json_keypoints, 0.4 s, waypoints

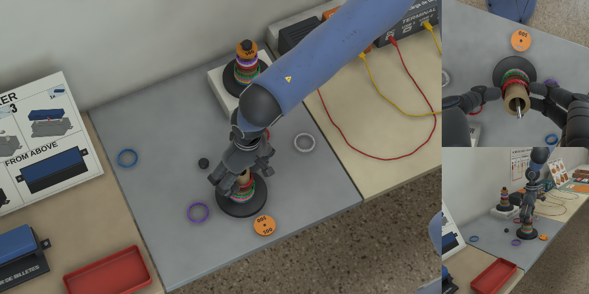R 632 42 92, 4 5 -100, 0 100 5, 46, tips 0 -36 160, 15 32 160, -15 33 160. Base. Camera 46 493 1584, 40 -27 -88, -61 -79 -3
{"arm": {"points": [627.0, 36.0, 212.2, 632.1, 9.1, 90.8, 632.1, 74.9, 94.1], "thumb": [0.0, -36.0, 159.7], "index": [15.2, 32.1, 159.6], "middle": [-15.2, 32.6, 160.3]}, "base": [0.0, 0.0, 0.000]}

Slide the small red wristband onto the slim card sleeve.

{"arm": {"points": [626.8, 35.5, 207.7, 632.2, 9.6, 86.3, 632.2, 73.6, 89.6], "thumb": [0.0, -34.7, 159.7], "index": [15.2, 30.8, 159.1], "middle": [-15.2, 30.8, 159.6]}, "base": [-0.1, 0.0, 0.000]}
